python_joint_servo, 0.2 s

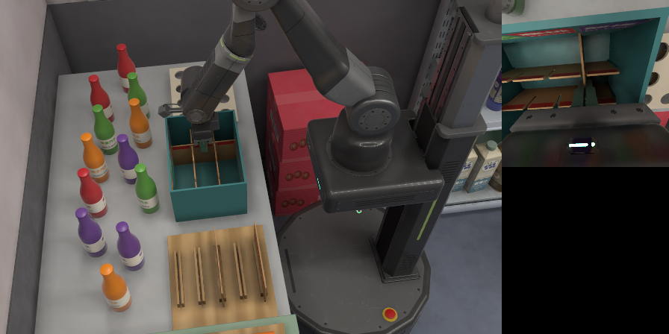R joints 5 44 106 0 29 -6, 452 -101 64, 1 0 -100, 1 -100 0, 2. Torso joints 473. Base. Camera 453 873 1238, -8 -60 -79, -99 14 0
arm.servo_j([0.090, 0.776, 1.856, 0.002, 0.504, -0.099])
arm.gripper.move(0.002)
torso.move(0.473)
base.move(0.000, 0.000, 0.000)

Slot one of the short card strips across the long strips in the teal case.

arm.servo_j([0.090, 0.776, 1.857, 0.001, 0.501, -0.098])
arm.gripper.move(0.026)
